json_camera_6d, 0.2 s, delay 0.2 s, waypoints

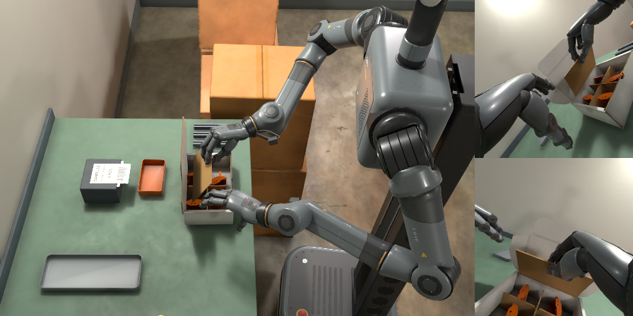R -78 6 1512, -52 81 28, -81 -36 -47, 0, tips 17 40 124, 24 55 125, 6 55 125, -14 43 56. L -34 149 1408, -54 43 73, 70 71 10, 96, tips 17 13 122, 29 -107 123, 6 -107 125, -18 -107 121. Base. Camera 1332, 3 -64 -77
{"right": {"position": [-0.078, 0.006, 1.512], "rotation": [0.276, 0.470, -0.839, -0.810, -0.356, -0.466], "gripper": 0.000, "thumb": [0.017, 0.040, 0.124], "index": [0.024, 0.055, 0.125], "middle": [0.006, 0.055, 0.125], "ring": [-0.014, 0.043, 0.056]}, "left": {"position": [-0.034, 0.149, 1.408], "rotation": [0.471, -0.564, 0.678, 0.700, 0.707, 0.102], "gripper": 0.096, "thumb": [0.017, 0.013, 0.122], "index": [0.029, -0.107, 0.123], "middle": [0.006, -0.107, 0.125], "ring": [-0.018, -0.107, 0.121]}, "base": [0.000, 0.000, 0.000]}

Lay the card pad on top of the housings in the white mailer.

{"right": {"position": [-0.078, 0.013, 1.522], "rotation": [0.307, 0.474, -0.825, -0.767, -0.390, -0.510], "gripper": 0.000, "thumb": [0.018, 0.052, 0.120], "index": [0.023, 0.047, 0.122], "middle": [0.006, 0.050, 0.122], "ring": [-0.013, 0.042, 0.056]}, "left": {"position": [-0.034, 0.149, 1.407], "rotation": [0.466, -0.567, 0.679, 0.703, 0.704, 0.106], "gripper": 0.096, "thumb": [0.017, 0.012, 0.122], "index": [0.029, -0.107, 0.123], "middle": [0.006, -0.107, 0.125], "ring": [-0.018, -0.107, 0.121]}, "base": [0.000, 0.000, 0.000]}
